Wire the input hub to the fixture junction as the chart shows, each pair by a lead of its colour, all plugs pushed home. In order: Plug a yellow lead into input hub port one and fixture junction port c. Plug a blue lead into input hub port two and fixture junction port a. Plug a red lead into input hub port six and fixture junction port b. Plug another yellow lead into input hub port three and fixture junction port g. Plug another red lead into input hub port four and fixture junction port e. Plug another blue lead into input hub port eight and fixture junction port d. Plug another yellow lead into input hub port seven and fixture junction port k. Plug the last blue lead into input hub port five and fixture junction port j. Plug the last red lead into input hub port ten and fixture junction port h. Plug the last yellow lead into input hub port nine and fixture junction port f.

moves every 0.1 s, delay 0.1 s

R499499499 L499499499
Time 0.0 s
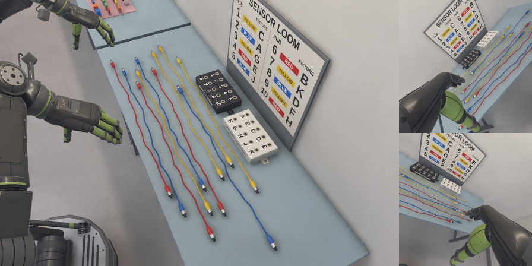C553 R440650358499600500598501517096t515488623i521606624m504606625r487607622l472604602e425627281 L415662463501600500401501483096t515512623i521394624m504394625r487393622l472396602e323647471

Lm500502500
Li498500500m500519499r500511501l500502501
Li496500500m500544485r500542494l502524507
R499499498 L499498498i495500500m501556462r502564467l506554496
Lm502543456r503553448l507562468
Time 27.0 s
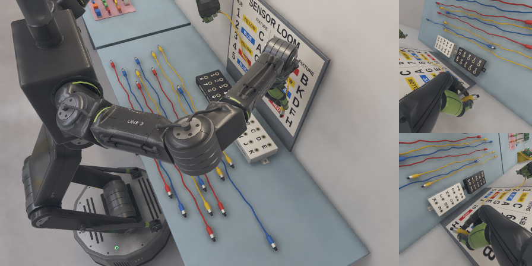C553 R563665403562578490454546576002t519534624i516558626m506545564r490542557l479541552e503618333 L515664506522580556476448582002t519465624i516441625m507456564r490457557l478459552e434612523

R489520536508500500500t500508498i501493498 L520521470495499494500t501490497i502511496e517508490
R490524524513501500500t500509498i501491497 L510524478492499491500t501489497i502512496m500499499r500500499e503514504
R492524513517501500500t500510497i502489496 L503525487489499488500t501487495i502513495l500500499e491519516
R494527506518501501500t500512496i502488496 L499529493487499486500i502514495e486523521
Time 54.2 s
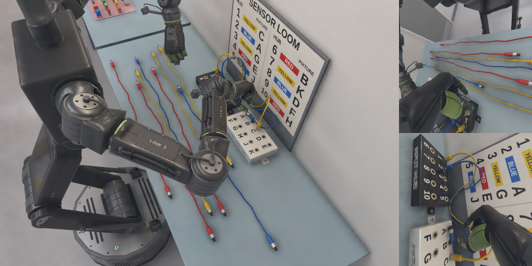C553 R546706434549586489539489592010t515529624i515565626m507544574r491540566l479539560e508663340 L478693487526594524521471593012t515472624i515434625m506456574r490460566l478460559e415625538

R501499500501509503500 L451497515505508513500
R501499500502509503500e503498508 L451497515505508513500
R501499499502510504500 L451497514504509513500
R502499499501510504500 L450498514504509513500
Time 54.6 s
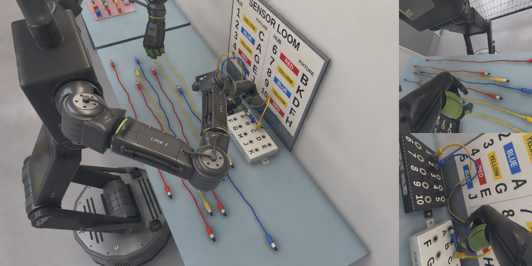C553 R546706434543589484552490585010t515529624i515565626m507544574r491540566l479539560e509663344 L457692494512596527539471587012t515472624i515434625m506456574r490460566l478460559e404624541

R501500500501509504500 L450499514505509513500
R501500500502509503500 L451500514505509514500e481503503
R501500499502510503500 L453502514505510514500e484503502
R501501499502510504500 L456504513505510515500e488504502
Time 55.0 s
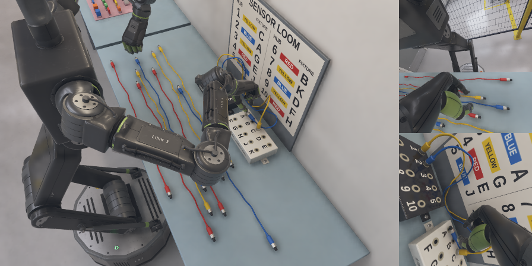C553 R547707434535592481564491576010t515529624i515565626m507544574r491540566l479539560e509664347 L435693500497595532557475578012t515472624i515434625m506456574r490460566l478460559e394626543

R502501499501509504500 L460506512505510515500
R502501499501509503500 L466509510505510515500
R502500500502509503500 L472511509506511515500
R502501499502510504500 L478513507506511514500
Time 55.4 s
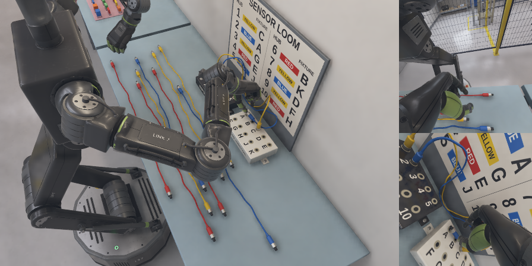C553 R548707434527594479575494566010t515529624i515565626m507544574r491540566l479539560e510665351 L420697506483590540573484566012t515472624i515434625m506456574r490460566l478460559e394628543

R502501498502510504500 L483515505505511514500
R501501499502509503500 L488518503505510514500
R501501498501509503500 L491521502505510514500
R502502499501510504500 L494524502504510514500e541513492
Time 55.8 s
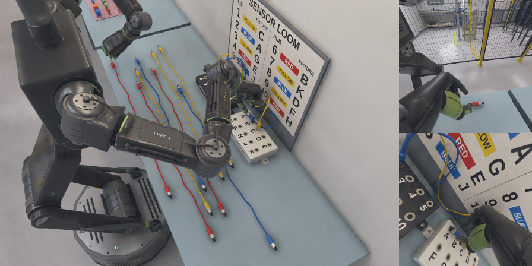C553 R548708434518596478584497554010t515529624i515565626m507544574r491540566l479539560e510666354 L414705508471581551585497553012t515472624i515434625m506456574r490460566l478460559e407632542

R502502499502509504500 L495526502503510512500e539515490
R502503498501507502500 L496524501502507508500
R502504498501505501500 L497521501502504505500
R501504498501503501500 L498516501
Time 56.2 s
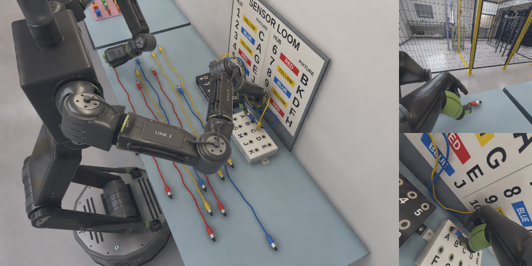C553 R549710433512597478590500544010t515529624i515565626m507544574r491540566l479539560e510667356 L412715510466574557590508544012t515472624i515434625m506456574r490460566l478460559e420639538

R501503498500502501500 L498512501e501512500
R501501499 L498506500500500500500e497508502
L499501500
hold
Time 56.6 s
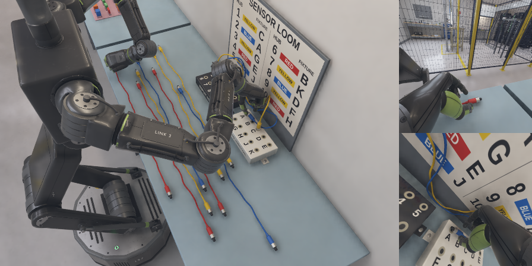C553 R550712433510597477590501543010t515529624i515565626m507544574r491540566l479539560e510668357 L412719510465574558590508543012t515472624i515434625m506456574r490460566l478460559e420643538

hold
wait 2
L500499499
R500499498 L500499498
hold
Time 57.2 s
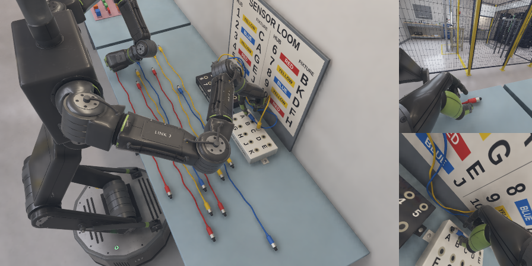C553 R550711433510597477590500543010t515529624i515565626m507544574r491540566l479539560e510667357 L412719510465574558590508543012t515472624i515434625m506456574r490460566l478460559e421642538

hold
hold
R500505499501498500500
R501511498501496500500
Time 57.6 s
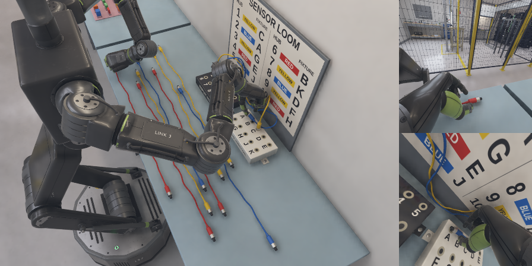C553 R550712433510597478590500544010t515529624i515565626m507544574r491540566l479539560e510668356 L412719510465574558590508543012t515472624i515434625m506456574r490460566l478460559e421643538

R501511497
R500509497
R500507498
R500504499
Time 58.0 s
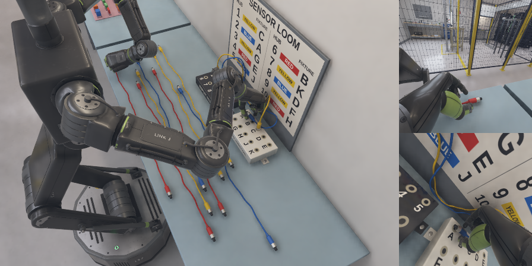C553 R551717432511597479589500546010t515529624i515565626m507544574r491540566l479539560e509670355 L412719510465574558590508543012t515472624i515434625m506456574r490460566l478460559e421643538

hold
R499501499
Rt500504500i500494500
hold
Rt501504500i501494500
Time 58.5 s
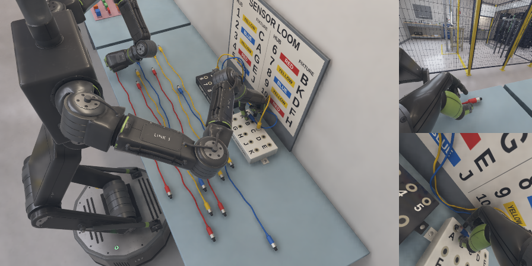C553 R551717432511597479589500546009t514530624i515564626m507544574r491540566l479539560e509670355 L412719510465574558590508543012t515472624i515434625m506456574r490460566l478460559e421643538

Rt501504500i500499499
Rt501504500i500499499 L500499499
Rt501505500i500499499
Rt501505500
Rt501506500
